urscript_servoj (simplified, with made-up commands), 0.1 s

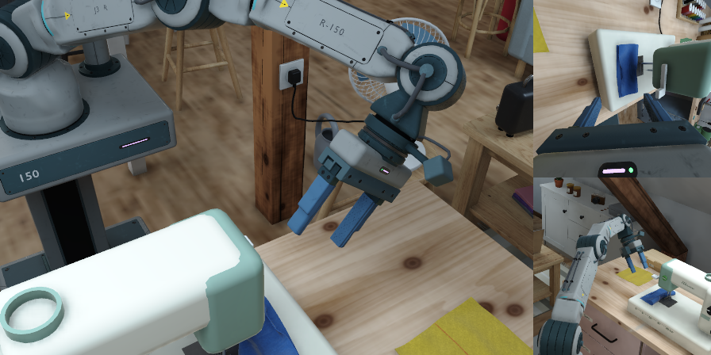R joints -37 64 -21 38 -17 97 26, 669 213 939, -1 -64 -77, -1 -77 64, 76. Torso joints 454. Camera 1074 -101 1428, -67 39 -62, 51 86 -1
servoj([-0.6415, 1.1199, -0.3696, 0.6686, -0.2900, 1.6916, 0.4456])
rq_move(78)
set_torso([0.454])

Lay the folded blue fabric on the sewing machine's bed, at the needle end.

halt
